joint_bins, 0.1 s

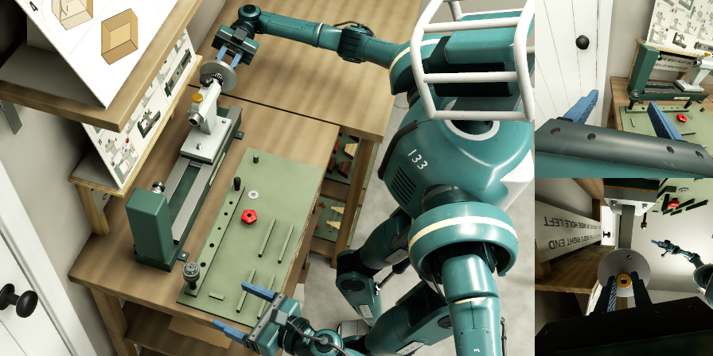R joints 35 52 -19 52 143 -92 -110, 516 -379 211, 28 96 1, -91 27 -30, 26. L joints -30 80 3 131 -16 -10 -97, 445 257 196, 83 -49 -26, -51 -86 -1, 86. Torso joints 452. Base. Camera 406 776 1324, -1 -59 -80, -100 -3 4

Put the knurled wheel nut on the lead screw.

129 130 124 128 132 129 169 1 128 128 128 128 128 128 128 199 128 128 128 128
